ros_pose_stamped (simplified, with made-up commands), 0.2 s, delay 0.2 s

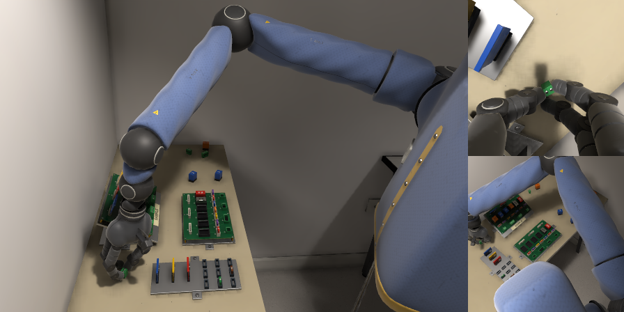R 760 161 30, 18 4 -98, 48 87 12, 0, tips 0 -11 176, 15 17 179, -15 2 175. Base. Camera 312 745 748, 25 -84 -47, -94 -32 7
pose: {position: {x: 0.7603, y: 0.1608, z: 0.0295}, orientation: {x: 0.255, y: 0.963, z: 0.042, w: 0.081}}
gripper: {position: 0.0000}
thumb: {thumb_x: 0.0000, thumb_y: -0.0115, thumb_z: 0.1758}
index: {index_x: 0.0152, index_y: 0.0170, index_z: 0.1788}
middle: {middle_x: -0.0152, middle_y: 0.0025, middle_z: 0.1746}
base: {forward: 0.0000, left: 0.0000, turn_left: 0.000}

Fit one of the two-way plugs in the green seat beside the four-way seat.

pose: {position: {x: 0.7467, y: 0.1547, z: 0.0525}, orientation: {x: 0.255, y: 0.963, z: 0.042, w: 0.081}}
thumb: {thumb_x: 0.0000, thumb_y: -0.0009, thumb_z: 0.1708}
index: {index_x: 0.0152, index_y: 0.0011, index_z: 0.1728}
middle: {middle_x: -0.0152, middle_y: 0.0004, middle_z: 0.1738}
